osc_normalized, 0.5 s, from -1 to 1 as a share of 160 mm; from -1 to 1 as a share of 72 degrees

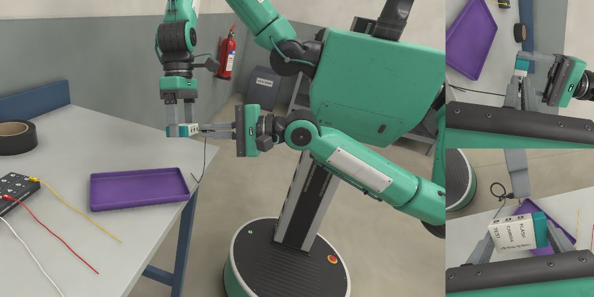R 440 -440 149, 26 28 -92, 97 -6 25, 79. L 453 -376 170, 2 -96 -29, -27 -28 92, 6. Camera 1012 -226 447, -86 -16 -48, -27 95 17

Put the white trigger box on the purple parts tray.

[0.000, 0.000, 0.000, 0.000, 0.000, 0.000, -0.26, -0.008, -0.067, -0.026, 0.001, 0.001, -0.007, 1.00]
